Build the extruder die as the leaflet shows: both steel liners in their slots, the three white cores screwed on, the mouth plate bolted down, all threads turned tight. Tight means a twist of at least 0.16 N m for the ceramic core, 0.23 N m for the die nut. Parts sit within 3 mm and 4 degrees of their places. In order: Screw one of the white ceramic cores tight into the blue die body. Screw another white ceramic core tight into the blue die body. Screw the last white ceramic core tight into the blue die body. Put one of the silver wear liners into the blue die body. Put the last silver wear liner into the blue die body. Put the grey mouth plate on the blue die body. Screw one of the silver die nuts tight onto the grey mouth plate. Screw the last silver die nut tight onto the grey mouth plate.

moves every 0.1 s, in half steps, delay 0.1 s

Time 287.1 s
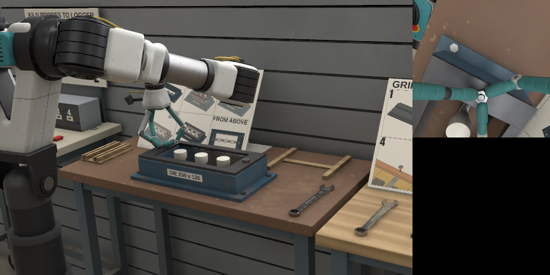C517 R458639662500600500565500576012t500489664i513505667m490508667e514574587

R502500498500564500500t500517491i474488482m521484483
R502500500500566500500t500518489i471487479m523482480
R502500500500566500500i470488478m522480479
R502500500500562498500i469489478e486510513
R502500500500544498500t500518490i469491478m521477479
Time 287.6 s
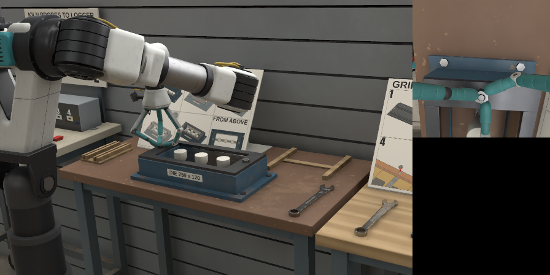C517 R458639662500600500592500540013t500489664i514503668m492512667e513577587

hold
R501502496500510500500
R503502493i472493480m519475479
hold
Rt500517491i473493481m517473479
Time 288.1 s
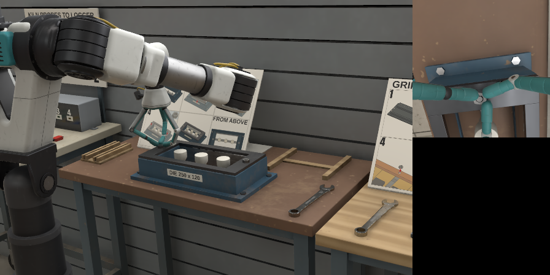C517 R458638663500600500596500529010t500489664i509504666m494512667e512577587

R502504491500498500500t500509496i486496492m511488491
R502504491500496500500t500501500i500499501m501500500
R502504491500492500500t500499500i501500501m499501500
R502504491500488500500t500498499i502500500m498501500
R500504492500462500500t500497500i503501500m497501500
R501504494500424500500t500497500i503501500m497501500
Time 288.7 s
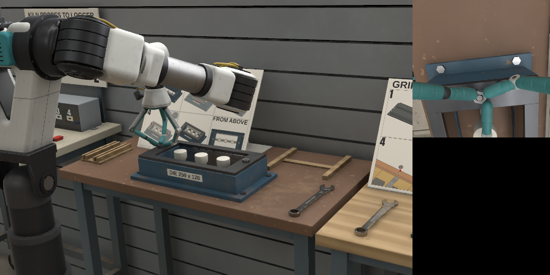C517 R458639663500600500593500536014t500487664i512504666m493513667e513576587

R499504496500388500500t500496500i503502501m497502500
R502502498500368500500i503501501e503470518
R501502496500384502500t500499500
R502500498500424502500t500501501i502502500m496498500
Rt500500502i501503500m496496500
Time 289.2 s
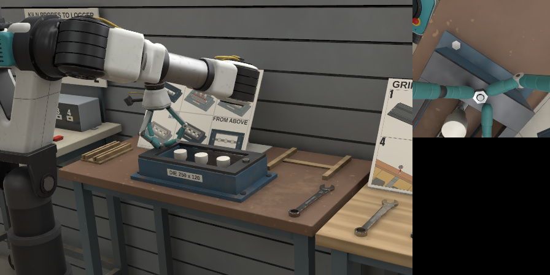C517 R458639662500600500543500590022t500483664i516506667m489514667e515572587

Rt500499502m496496500
Rt500498502m498497500
hold
Rt500502501i498499500m501498500
R501500496t500504500i496498500m504497500
R501500494500502500500t500505500
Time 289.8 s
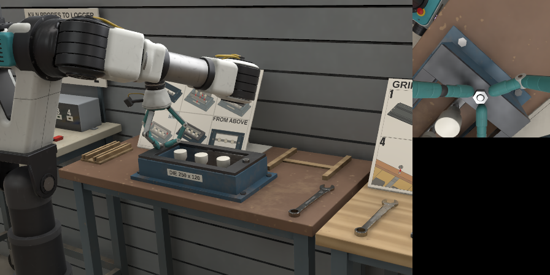C517 R458639663500600500538500592019t500484667i514508667m486508667e515572588

Rt500505500i496498500m504497500
R501500496500504500500t500499500i496498500m504497500
R502500498500510500500t500503498i496498498m504497498
R502500498500516500500t500512492i486492491m513492491
R501500496502530500500t500521486i478488483m522488483
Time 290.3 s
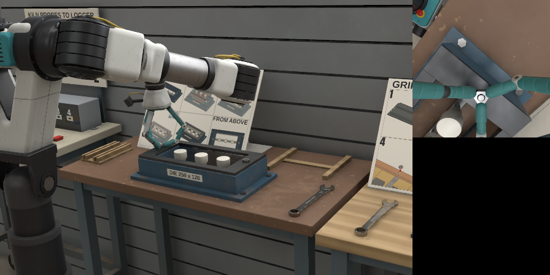C517 R458639662500600499543501590012t500487666i512506667m490506667e514572587

R501498496502544500500t500521485i475486481m524486481
R502498498502556500500t500519487
R502500500500560500500t500516491i473486480m524483480
R500500500500562500500
R500500500500560500500i471488480m521482481
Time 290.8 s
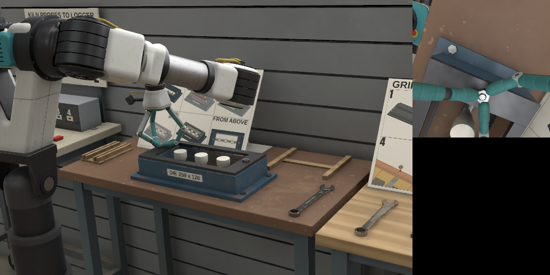C517 R458639662500600500571500570013t500490664i516504668m493509667e514575587

R498500500500544500500i469490479
R498500502500526500500
Rt500517491i466492478m517479482
hold
Ri465494478m516478482
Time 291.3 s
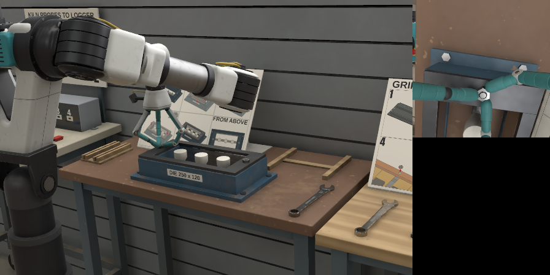C517 R458639661500600500583500556014t500489664i518503668m495510667e514576586

hold
Rt500509496i482494491m510490492
R498498502t500499500i499499500m501500500e491492518
R498496502i501500500m499500500
R498494502t500498500i502501500m499501500
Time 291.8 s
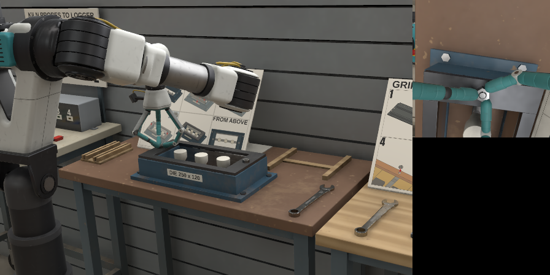C517 R458639662500600501583500555015t500488664i517502668m495511667e514575586

R498488500t500498500i503502500m498501500
R500480498t500497500i503502500m498501500
R501460496t500491501i505506500m488504500
R501438496t500485502i508510500m483505500
R496414499504490499500t500482517i511512515m481506512
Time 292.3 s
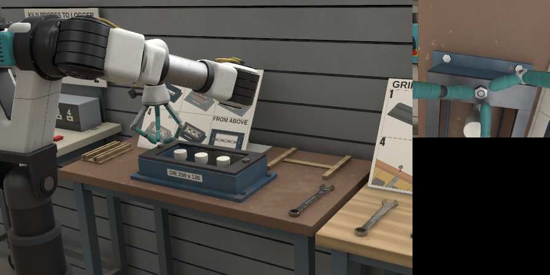C517 R458633662500600500583500555035t500477666i524509668m483515667e514573588

R485398505510470500500t500482532i512511530m483506527
R472402512522444496500t500483528i507506524m485506528
R457420519531418494500t500487513i512508513m488505516
R450442524538402486500t500485503i514509504m487507506e499474515
R444460527541394482500t500485501i515509502m487507502e498480513
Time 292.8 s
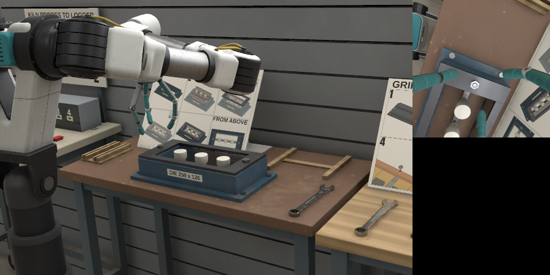C517 R452615667500599516555487582090t500448699i546526699m456525699e515565590

R442468528542392474500t500490500i507505500
R440474528543392467500
R442474528543396461500
R444476527543400457500
R450478524539414458500
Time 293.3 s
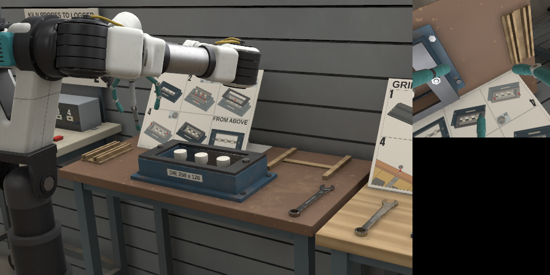C517 R440609675500590545480456588109t500438699i553531699m447530700e516562591

R461482518532432463500
R474488511521454473500
R487494505
R496498501505490495500
R500498498
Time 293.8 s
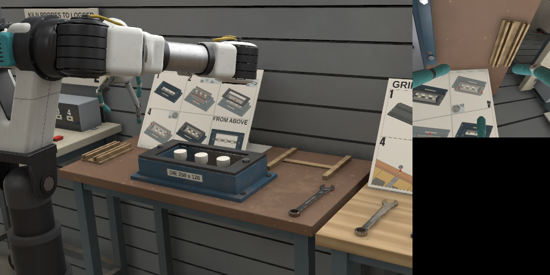C517 R434606679499582557446452569109t500438699i553531699m447530700e515561592

hold
hold
hold
hold
hold
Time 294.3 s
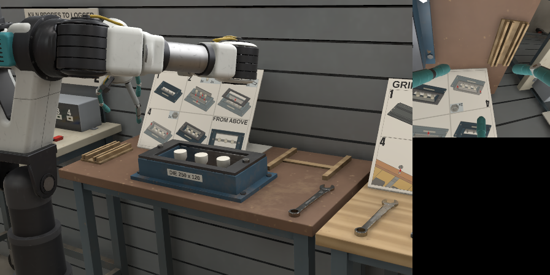C517 R434606679499582557446451568109t500438699i553531699m447530700e515561592

hold
hold
hold
hold
hold
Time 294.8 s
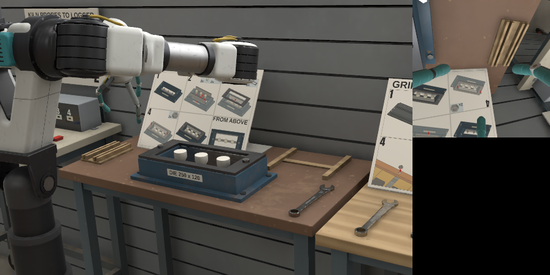C517 R434606679499582557446451568109t500438699i553531699m447530700e515561592

done
